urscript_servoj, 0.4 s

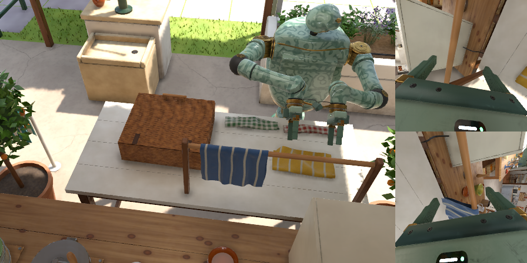R joints 113 25 -94 87 -144 85 134, 657 -103 369, 76 2 -65, 65 -1 76, 110. L joints 88 13 -58 83 70 -111 -1, 660 66 366, 77 -1 -64, -64 0 -77, 110. Torso joints 361. Base. Camera 1700 -345 1474, -68 -10 -73, -14 99 0
servoj([1.9686, 0.4363, -1.6353, 1.5221, -2.5156, 1.4778, 2.3380]) # right
rq_move(0) # right
servoj([1.5412, 0.2191, -1.0082, 1.4469, 1.2201, -1.9434, -0.0202]) # left
rq_move(0) # left
set_torso([0.361])
set_base([0.000, 0.000, 0.0000])

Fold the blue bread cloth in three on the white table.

servoj([1.9680, 0.4394, -1.6346, 1.5240, -2.5151, 1.4766, 2.3382]) # right
servoj([1.5421, 0.2162, -1.0093, 1.4447, 1.2193, -1.9442, -0.0195]) # left
set_base([0.000, -0.044, 0.0001])
